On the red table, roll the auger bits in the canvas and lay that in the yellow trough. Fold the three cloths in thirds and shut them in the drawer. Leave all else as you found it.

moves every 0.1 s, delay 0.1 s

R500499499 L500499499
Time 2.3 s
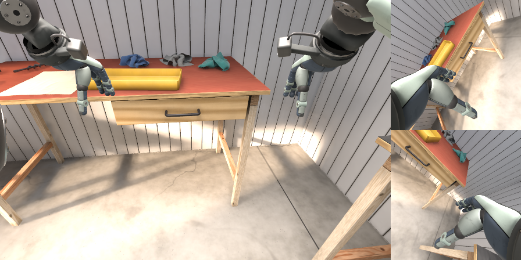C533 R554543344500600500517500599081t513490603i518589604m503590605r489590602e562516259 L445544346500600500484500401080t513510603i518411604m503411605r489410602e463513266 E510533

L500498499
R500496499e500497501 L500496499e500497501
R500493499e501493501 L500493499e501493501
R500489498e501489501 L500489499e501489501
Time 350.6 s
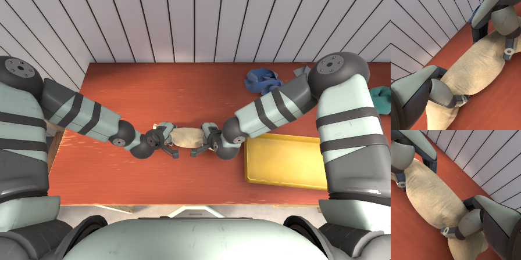C562 R508663327479598506491492599035t513510605i517558605m504557605r489555603e565566311 L478663328521598507483510402028t513483604i518442606m503443605r490439602e418564306 E500562

Rt499481498i500527499m500524501r500527501 L499500501498501500500t500525499i500473499m500476501r500480501
R500501500499500500500t500477497i500533497m500534498r501531498 L500500502t500529496i499467496m500467497r500472498
R500500502t500482497i500524496r501524497 L500501502t500525494m500475496
Rt500490497r501515496 L501500503t500515495r500486497
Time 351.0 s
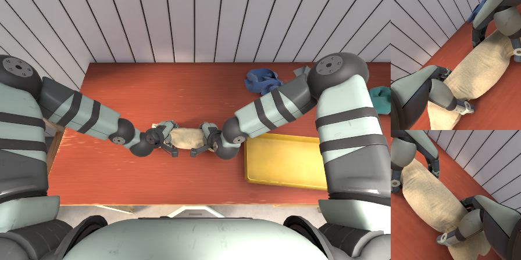C562 R508663328479598504491494599081t513489603i518591604m503589605r490585603e565567311 L478664329521598505482508402080t513511602i518411603m503412604r490412602e418564306 E500562

R501499502499500500500m500505498r500509497 L500500503499500500500t500505499
R501500502 L501500502t500500501
R500500503 L501500502t500498501
R500500502 L501500502
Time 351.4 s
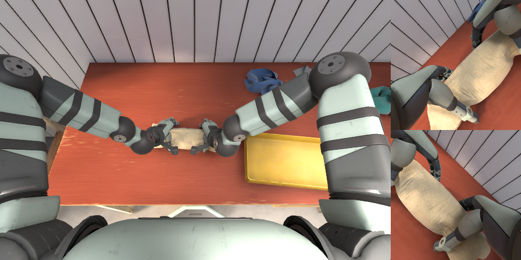C562 R508664329479598504491495599081t513485601i517591604m503594603r490594600e565566311 L478664330521598504483507402080t513516601i517407602m503407603r490406600e419564306 E500562

R500500502 L500499502
R500500502499500500500 L500499502
R500500502 L500500502499500500500
R500499502 L500500502
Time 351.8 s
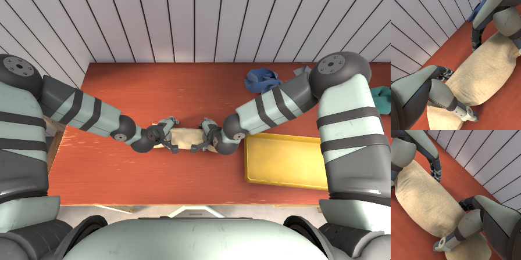C562 R508664330479598503491496600081t513485601i517591604m503594603r490594600e565566311 L478664331521598503482507402080t513515601i517407602m503407603r490406600e419563306 E500562

R501500502 L500500502
R501500502 L501500502
R500500502499500500500 L501500502
R500500502 L500500502499500500500
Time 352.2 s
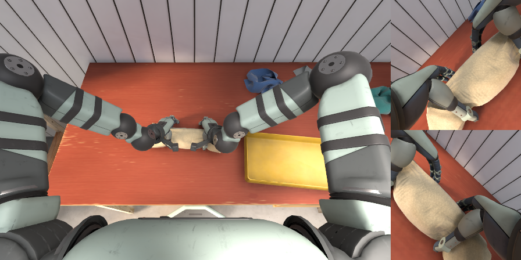C562 R508664331479598502491496600081t513485601i517591603m503594603r490594600e566566311 L478665332521598502482506402080t513515601i517407602m503407603r490406600e419563307 E500562

L500500502
hold
hold
hold
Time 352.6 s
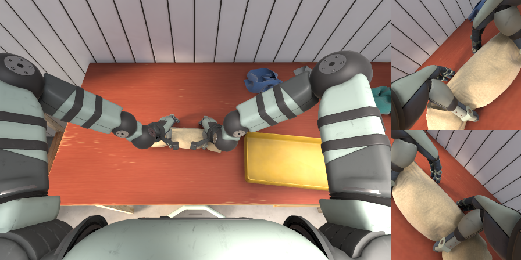C562 R508664332479598502491496600081t513485601i517591603m503594603r490594600e566566311 L478665333521598502482505402080t513515601i517407602m503407603r490406600e419563307 E500562

R500495497 L500495496i500499500m500499500
R500490495t500497498i500506496m500503498r500504498 L500491494501500500500t500504498i500496498m500496498r500496497
R501484494501501500500t499494496i500511493m500507495r500507496 L499485493t498507496i500493496m500493496r500493495
R501481494t498494497 L499482492501500501500t497506496
R501479495 L499479494
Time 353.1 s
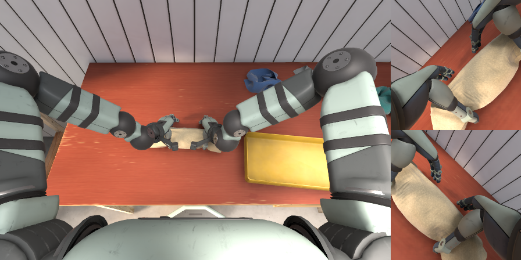C562 R508660330479598502492496600081t512481599i517596601m503598600r490599597e566562310 L478660331521598502482506402080t512519599i517402600m503402600r490401597e418559305 E500562

R502479497t501498499 L498479497t501502499
R503480499 L498480499i500500499
R502482499 L498482499
R501485499 L499486499
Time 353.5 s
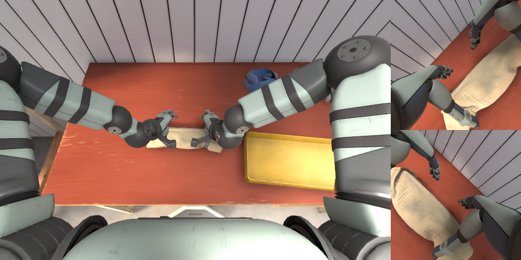C562 R509651330479598503492496600081t512478597i517600599m503601598r490601596e567555309 L477652331520598503482507402080t512522597i517400598m503400599r489399595e417552303 E500562

R501490499 L500490499
R501494499 L500494499
hold
hold
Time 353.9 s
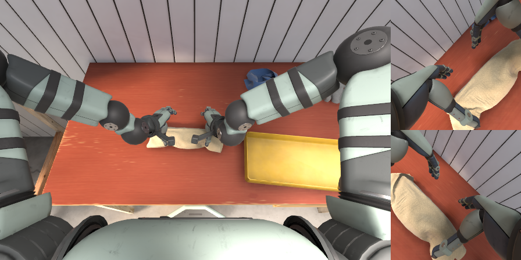C562 R509648330479598503492496600081t513478597i517600599m503601598r490601596e567553308 L477649330520598503482506402080t512522597i517400597m503399599r489399595e417549302 E500562

hold
R502500501500496500500t500504502i500487506m500497502r500496503 L499499500500504500500t500496502i500502502m500504502r500502502
R503500502500491500500t500507504i500483506m500494504r500492505 L497499502500508500500t500492504i500505504m500507505r500506504
R505500503500486499500t500510506i500482505m500491506r500489506e529505493 L495500504500513501500t500489506i500509506m500510506r500509506e481505492
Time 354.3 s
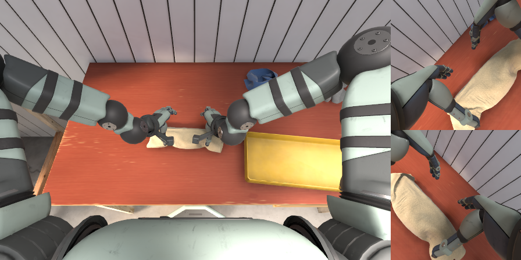C562 R510648330479598501486496599081t513481599i517590604m503598600r490598598e571553307 L476649331520598501477506403080t512519599i517402599m503403601r490401597e414550301 E500562

R506499504501483499500t500509505i500489501m500489505r500488504 L495500505500516501500t500490505i500511506m500511505r500511505e481505491
R507500505501481499500t500507503i500493500m500488503r500489502 L494499505500518501500i500512504m500512502r500511503
R506499506501480499500t500507502i500492500m500488501r500489500 L494498505501518501500t500493502i500512503m500512501r500511501
R506499506501480499500t500509501i500491500m500490500r500489500 L493499505501518501500t500492501i500510501m500511500r500510500
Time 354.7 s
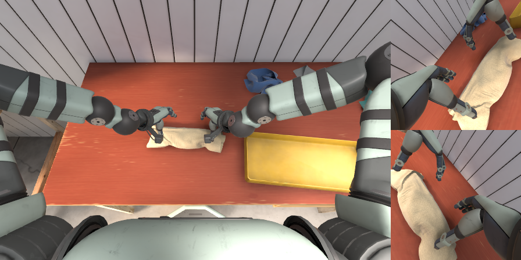C562 R512648332481598497461496592077t513491604i517576605m503585605r490583602e582554304 L474649333519598497454506411080t512509604i517416605m503417605r490415602e407551298 E500562

R506499505501481499500t500509501i500489500m500490500r500489500 L493500505500518501500t500491501i500509500m500511500r500510500
R506500505500481499500t500509500i500495500m500490500r500489500 L493499506500518501500i500510500m500511500r500511500
R505500505500481499500t500509500i500496500m500489501r500490500 L494499505500518501500t500494500i500510500m500511500r500511500
R506500505501480499500t500510500m500495500r500495500 L494499505500518502500t500492500i500509500m500505500r500506500
